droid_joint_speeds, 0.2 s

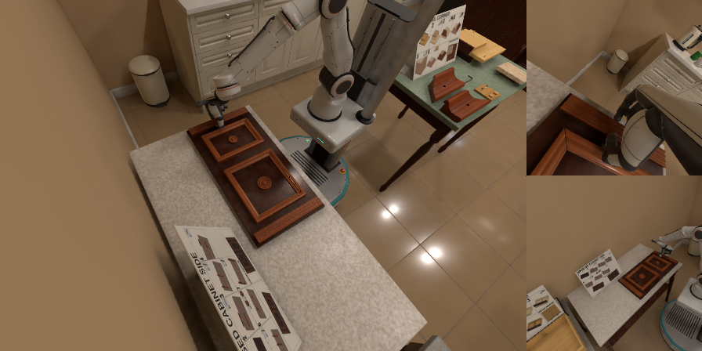R joints 18 18 114 -55 58 92, 525 -252 27, 4 13 -99, -16 -98 -13, 18, tips 24 39 155, 24 91 156, 9 63 89, -14 61 79, -32 60 72. Torso joints 455. Base. Camera 907 449 873, -38 -35 -86, -76 64 7

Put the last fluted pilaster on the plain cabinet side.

[-0.01, 0.03, 0.00, -0.01, -0.02, 0.04, 0.98, 0.000, 0.000, 0.000, 0.000, 0.000, 0.000, 0.000, 0.000, 0.000, 0.000, 0.000, 0.000, 0.000, 0.000, 0.000, 0.000, 0.000, 0.000, 0.00]
